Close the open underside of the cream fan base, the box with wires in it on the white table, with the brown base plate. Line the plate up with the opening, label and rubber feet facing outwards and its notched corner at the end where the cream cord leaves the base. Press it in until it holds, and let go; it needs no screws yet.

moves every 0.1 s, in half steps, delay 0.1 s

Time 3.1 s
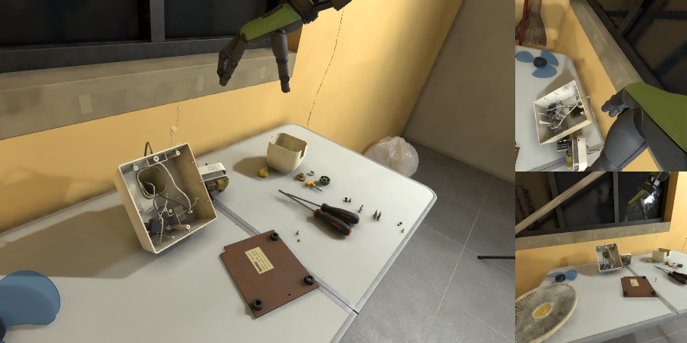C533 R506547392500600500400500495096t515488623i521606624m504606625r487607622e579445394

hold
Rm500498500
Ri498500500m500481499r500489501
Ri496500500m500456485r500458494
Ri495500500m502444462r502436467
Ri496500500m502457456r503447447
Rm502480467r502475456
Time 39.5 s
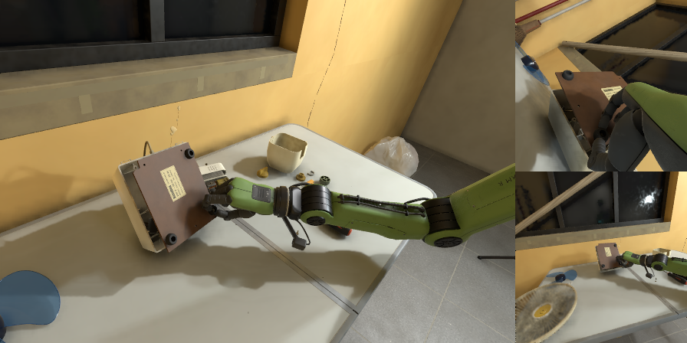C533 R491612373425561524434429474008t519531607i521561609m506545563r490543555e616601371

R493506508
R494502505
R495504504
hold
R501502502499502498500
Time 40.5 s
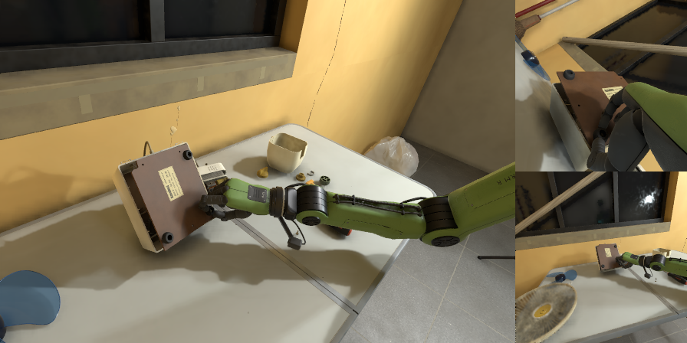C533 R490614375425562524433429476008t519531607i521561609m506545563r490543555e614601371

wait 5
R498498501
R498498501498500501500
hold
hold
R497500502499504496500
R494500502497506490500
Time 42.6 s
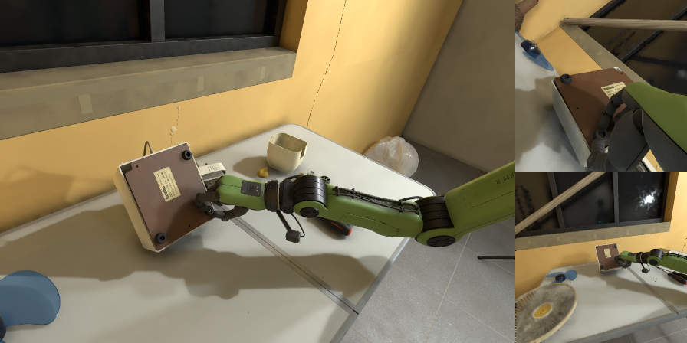C533 R489615375438575525422439487008t519530607i521561608m506545563r490543555e611600370

R498502501502500499500
R498502501503500498500
R500502503503500498500
R500502503503500498500
hold
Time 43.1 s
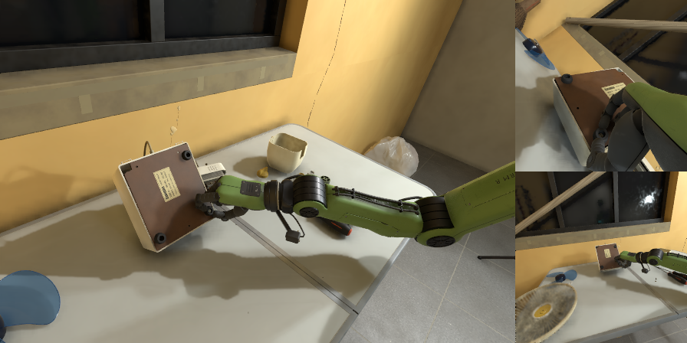C533 R489615375439575526421440485008t520530607i521561608m506545563r490543555e611600370

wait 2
R500502503
hold
R500504503502500499500
hold
R500502503
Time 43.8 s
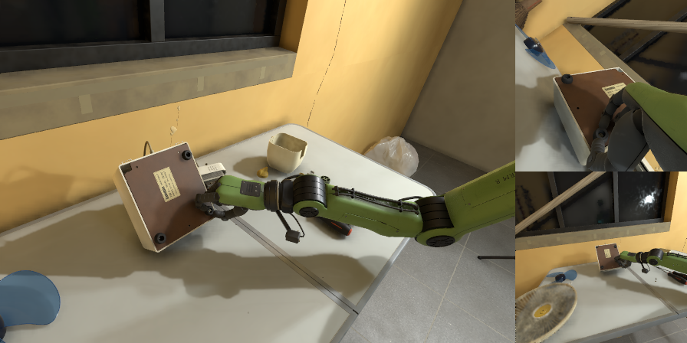C533 R489615375439574527421441484008t520530607i521561608m506545563r490543555e611600370

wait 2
Rt502508497i500491495
Rt500501500i500499500
Rt500498500i500501500
Rt500497501i500503500
R498502501t500496500i500504500
Rt499493500i499508500m500499503r500499503
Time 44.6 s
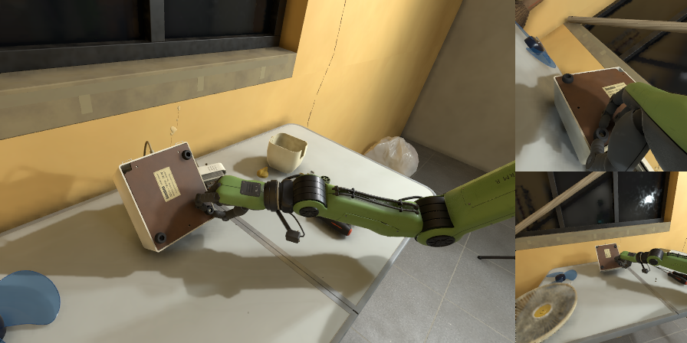C533 R489615376439575527421441484010t520529607i521563608m506545563r490543555e611600370

Rt497493500i498508500m500499507r500499505
Rt497496499i496507500m500498508r500499505
Rt498501499m500499507r500499505
Ri496503500m500500505r500499505
R502494496i497501500r500499504
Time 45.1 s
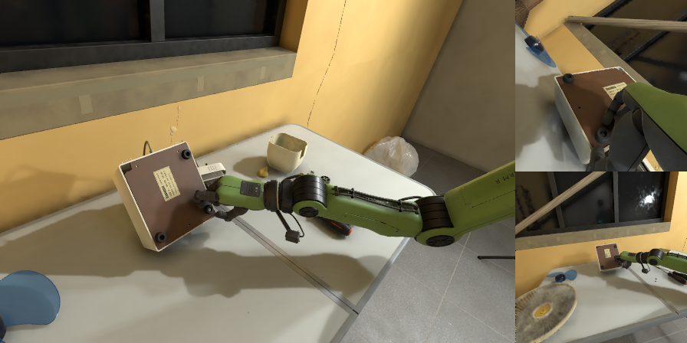C533 R489615376439575527421441484020t517522607i518571607m506543571r490542561e611600370

R510486490r500499503
R504474482504498499500i499498500r500499502
R484458480512496499500i500497500
R458450479517496499500
R440450481520496500500
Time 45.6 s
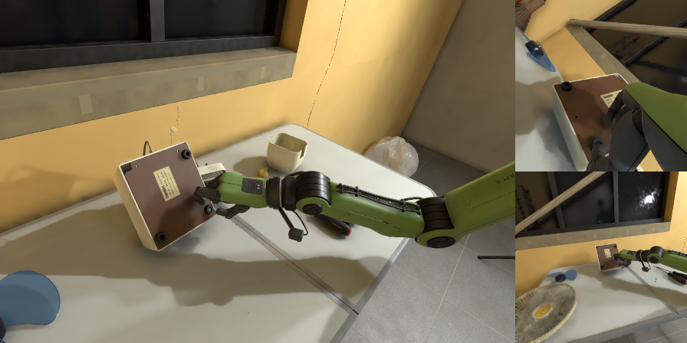C533 R489610373439574529421442481019t517524606i517571608m506544574r490540566e609600369

R432458487518496501500
R433466492516496500500
R445478498513498500500
R460490501
R477500506
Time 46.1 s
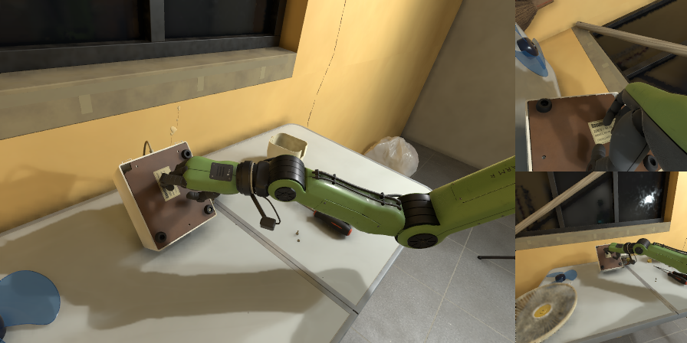C533 R473600371438569538421446470018t517524606i517570608m506544574r490540566e593594362

R490506503
R497506502
R498508501
hold
R498508501
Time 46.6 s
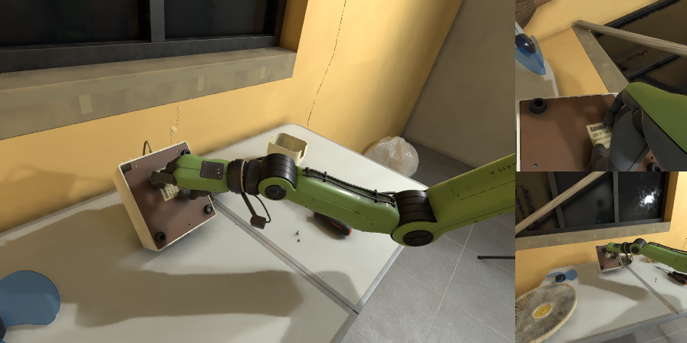C533 R470601371438568539421446470017t517524606i517570608m506544574r490540566e591593361

hold
Rt501499501
hold
R503500498
R510490490502498499500
R521472478
R537450463503496498500
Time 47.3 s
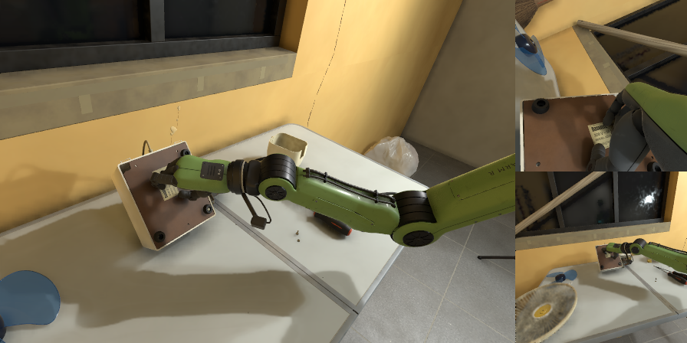C533 R471600371439569539421447469018t517524607i517570608m506544574r490540566e591593361

R550440453505494496500
R556442451505494496500
R550452461505494496500
R537466473
R523480484502498499500
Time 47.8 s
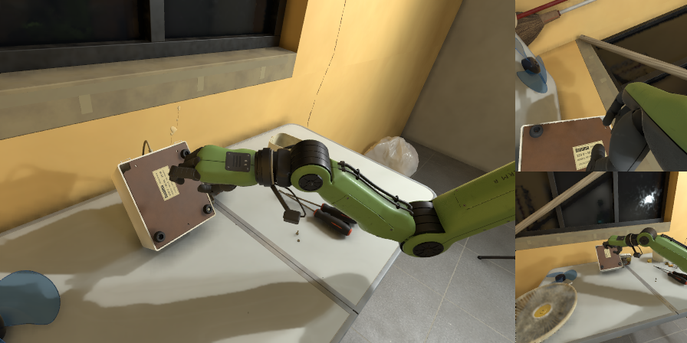C533 R482587361438569538421450464018t517524607i517570608m506544574r490540566e596597358

hold
hold
hold
hold
hold
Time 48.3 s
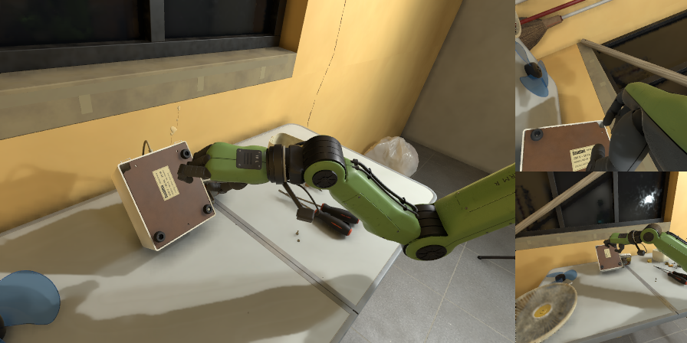C533 R485585359439569538421450463018t517524607i517570608m506544574r490540566e597598357

R500500497
hold
hold
hold
hold
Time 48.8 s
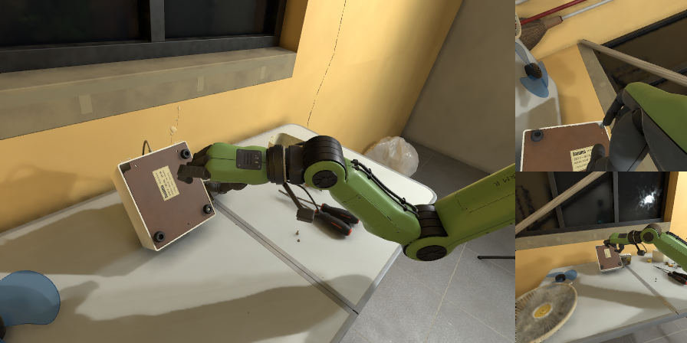C533 R485585358438569538421450463018t517524607i517570608m506544574r490540566e597598357

done
